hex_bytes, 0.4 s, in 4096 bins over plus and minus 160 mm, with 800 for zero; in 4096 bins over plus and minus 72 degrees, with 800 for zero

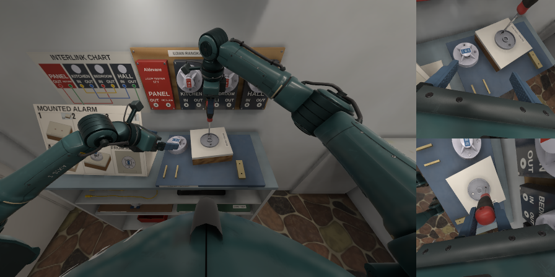R 10 287 458, -2 99 16, 6 -16 99, 32. L -160 357 351, 42 71 57, 81 -2 -58, 105. Base. Head -1 45. Camera 1351, 0 71 71, 100 0 0

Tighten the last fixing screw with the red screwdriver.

8068167C28008083EFFFF8008008008008008000BE800800800800800
